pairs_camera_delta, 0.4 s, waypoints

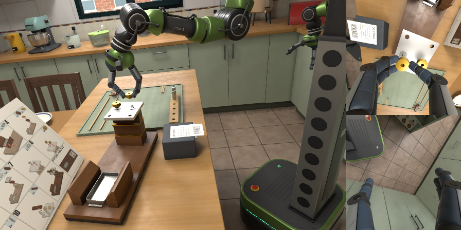R 689 -303 1310, -14 66 74, -58 -66 47, 126, tips 0 -75 146, 12 74 147, -12 74 147. L -148 -74 808, 15 87 47, -99 17 1, 19, tips 0 19 145, 12 -17 146, -12 -18 146. Base. Camera 1386, -11 -87 -47

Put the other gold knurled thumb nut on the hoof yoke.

R: position x=+0 y=+0 z=+0 index index_x=+0 index_y=+0 index_z=+0 middle middle_x=+0 middle_y=+0 middle_z=+0 | L: position x=+4 y=+22 z=+12 rotation rx=-0.3 ry=-0.6 rz=+0.2 grip=-15 thumb thumb_x=+0 thumb_y=-22 thumb_z=-9 index index_x=+0 index_y=+19 index_z=-8 middle middle_x=+0 middle_y=+20 middle_z=-8 | base forward=+0 left=+0 turn_left=+0.0
